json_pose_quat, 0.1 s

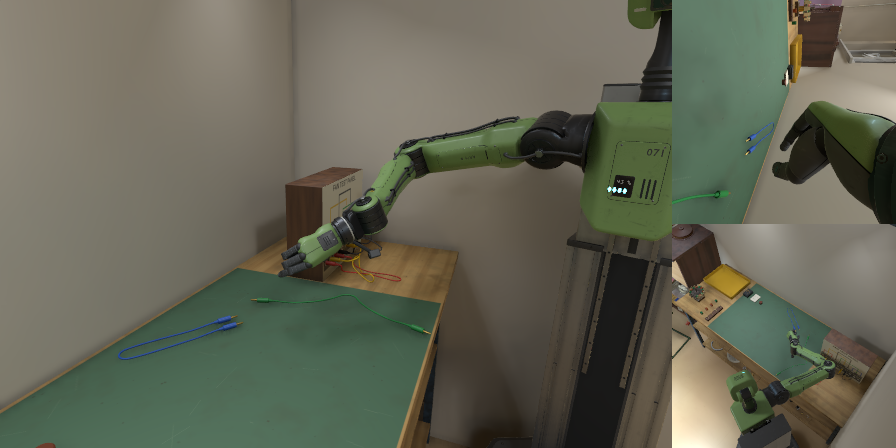R 487 -551 121, 29 -77 -57, 95 32 6, 10, tips 15 30 124, 15 65 125, 7 44 74, -10 40 66. Base. Camera 1028 101 478, -70 -65 -28, -68 73 1
{"arm": {"position": [0.487, -0.551, 0.121], "rotation": [0.388, 0.529, 0.712, -0.249], "gripper": 0.010, "thumb": [0.015, 0.030, 0.124], "index": [0.015, 0.065, 0.125], "middle": [0.007, 0.044, 0.074], "ring": [-0.010, 0.040, 0.066]}, "base": [0.000, 0.000, 0.000]}

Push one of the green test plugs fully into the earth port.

{"arm": {"position": [0.494, -0.580, 0.122], "rotation": [0.404, 0.498, 0.719, -0.269]}}
